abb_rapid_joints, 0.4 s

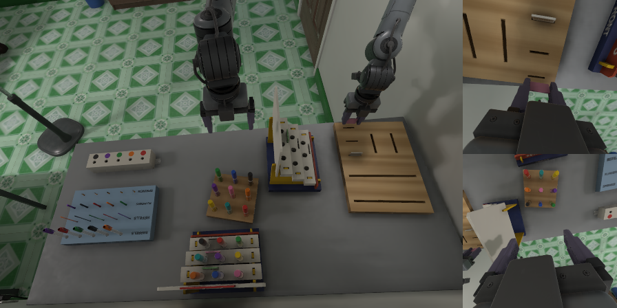R joints -30 -5 6 126 -15 -96 7, 260 -251 328, 0 0 -100, 0 -100 0, 94. L joints -35 7 -20 85 9 -50 6, 108 174 80, 0 0 -100, -13 -99 0, 39. Torso joints 755. Base. Camera 617 -210 838, -47 -7 -88, 3 99 -10
T_ROB_R: MoveAbsJ [-29.6,-5.4,6.4,126.2,-15.0,-96.3,6.5], vmax, fine, tool0;
T_ROB_R: g_MoveTo 94.0;
T_ROB_L: MoveAbsJ [-34.6,7.1,-20.2,85.0,9.0,-49.8,6.3], vmax, fine, tool0;
T_ROB_L: g_MoveTo 39.0;
Set_torso [754.7];
Set_base [0.0,0.0,0.0];

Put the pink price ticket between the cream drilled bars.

T_ROB_L: MoveAbsJ [-30.9,15.4,-37.2,97.7,16.6,-63.1,-6.6], vmax, fine, tool0;
T_ROB_L: g_MoveTo 0.0;
Set_base [0.0,-0.2,0.0];
